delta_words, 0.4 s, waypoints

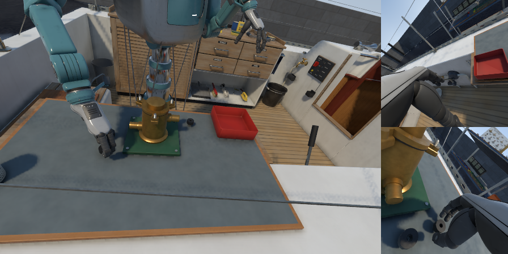R -181 418 365, 0 100 0, 67 0 -74, 38, tips 15 20 124, 23 73 125, 6 73 125. L 297 179 854, 0 100 0, -74 0 67, 96, tips 15 12 123, 21 -106 124, 4 -106 125. Base. Camera 464, 12 63 77, 98 -19 0

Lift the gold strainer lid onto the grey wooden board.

R right 16 up 77 away 13 tipaway 0 open 1t500500500i500500499m500500500 L right 0 B500500500
